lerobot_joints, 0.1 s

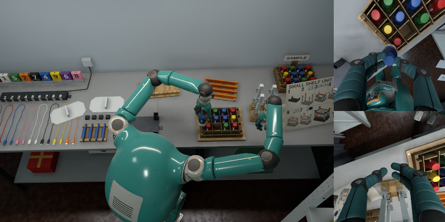R joints 133 92 -93 86 107 -96 -84, 533 -416 151, -1 -1 -100, -27 96 -1, 8, tips 0 -13 145, 12 11 146, -12 12 146. L joints 138 28 -69 87 -71 99 -12, 416 -99 183, -1 0 -100, -23 -97 0, 17, tips 0 19 145, 12 -14 146, -12 -16 146. Torso joints 343. Base. Camera -420 -466 1551, 46 34 -82, 53 -85 -5
{"right_j1.pos": 133.0, "right_j2.pos": 91.6, "right_j3.pos": -92.8, "right_j4.pos": 85.8, "right_j5.pos": 106.9, "right_j6.pos": -96.2, "right_j7.pos": -83.6, "right_grip.pos": 6, "right_thumb_x.pos": 0.0, "right_thumb_y.pos": -13.0, "right_thumb_z.pos": 145.2, "right_index_x.pos": 11.5, "right_index_y.pos": 11.5, "right_index_z.pos": 146.0, "right_middle_x.pos": -11.5, "right_middle_y.pos": 12.4, "right_middle_z.pos": 146.5, "left_j1.pos": 138.2, "left_j2.pos": 28.4, "left_j3.pos": -69.5, "left_j4.pos": 86.7, "left_j5.pos": -70.8, "left_j6.pos": 99.4, "left_j7.pos": -11.8, "left_grip.pos": 13, "left_thumb_x.pos": 0.0, "left_thumb_y.pos": 18.6, "left_thumb_z.pos": 144.9, "left_index_x.pos": 11.5, "left_index_y.pos": -14.4, "left_index_z.pos": 145.8, "left_middle_x.pos": -11.5, "left_middle_y.pos": -16.1, "left_middle_z.pos": 146.5, "t1.pos": 343.2, "forward.pos": 0.0, "left.pos": 0.0, "turn_left.pos": 0.0}

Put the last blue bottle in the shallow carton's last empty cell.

{"right_j1.pos": 133.0, "right_j2.pos": 91.7, "right_j3.pos": -92.8, "right_j4.pos": 85.8, "right_j5.pos": 106.9, "right_j6.pos": -96.2, "right_j7.pos": -83.6, "right_grip.pos": 6, "right_thumb_x.pos": 0.0, "right_thumb_y.pos": -12.2, "right_thumb_z.pos": 145.2, "right_index_x.pos": 11.5, "right_index_y.pos": 10.8, "right_index_z.pos": 145.9, "right_middle_x.pos": -11.5, "right_middle_y.pos": 11.6, "right_middle_z.pos": 146.4, "left_j1.pos": 139.7, "left_j2.pos": 20.9, "left_j3.pos": -70.5, "left_j4.pos": 73.7, "left_j5.pos": -73.3, "left_j6.pos": 99.3, "left_j7.pos": -17.6, "left_grip.pos": 2, "left_thumb_x.pos": 0.0, "left_thumb_y.pos": 9.8, "left_thumb_z.pos": 141.8, "left_index_x.pos": 11.5, "left_index_y.pos": -9.3, "left_index_z.pos": 144.0, "left_middle_x.pos": -11.5, "left_middle_y.pos": -7.2, "left_middle_z.pos": 143.2, "t1.pos": 343.2, "forward.pos": -0.1, "left.pos": -0.1, "turn_left.pos": 0.0}
